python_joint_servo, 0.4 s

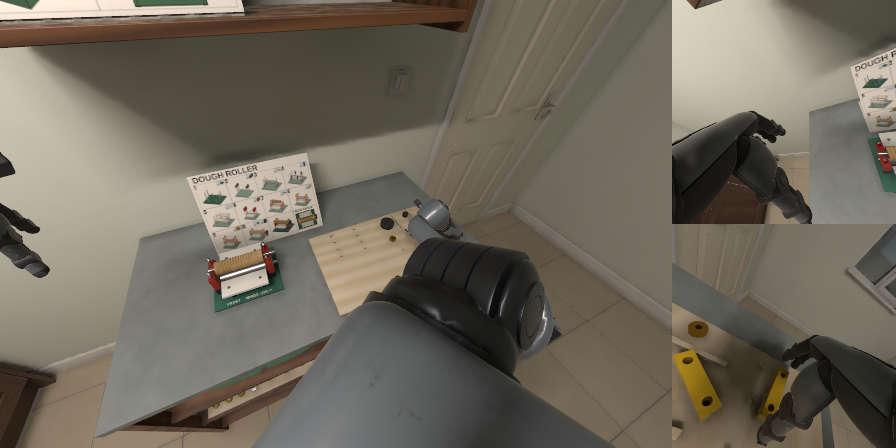R joints -33 32 30 89 7 -80 101, 111 -729 43, 3 -3 -100, -63 -78 0, 96, tips 17 -9 123, 29 103 124, 6 103 125, -13 40 67. L joints 92 57 -67 92 -107 79 -124, 604 58 431, 0 0 -100, -100 0 0, 96, tips 17 13 122, 29 -106 123, 6 -107 125, -18 -107 121. Torso joints 757. Base. Head -53 47. Camera 98 -63 711, 41 -54 -73, -80 -61 0
right.servo_j([-0.582, 0.558, 0.521, 1.557, 0.119, -1.395, 1.771])
right.gripper.move(0.096)
right.move_thumb(0.017, -0.009, 0.123)
right.move_index(0.029, 0.103, 0.124)
right.move_middle(0.006, 0.103, 0.125)
right.move_ring(-0.013, 0.040, 0.067)
left.servo_j([1.605, 1.002, -1.168, 1.606, -1.874, 1.379, -2.165])
left.gripper.move(0.096)
left.move_thumb(0.017, 0.013, 0.122)
left.move_index(0.029, -0.106, 0.123)
left.move_middle(0.006, -0.107, 0.125)
left.move_ring(-0.018, -0.107, 0.121)
torso.move(0.757)
base.move(0.000, 0.000, 0.000)
head.move(-0.920, 0.820)

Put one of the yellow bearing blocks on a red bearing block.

right.servo_j([-0.573, 0.561, 0.495, 1.513, 0.121, -1.355, 1.789])
right.gripper.move(0.095)
right.move_index(0.028, 0.103, 0.124)
left.servo_j([1.606, 1.002, -1.168, 1.605, -1.874, 1.379, -2.166])
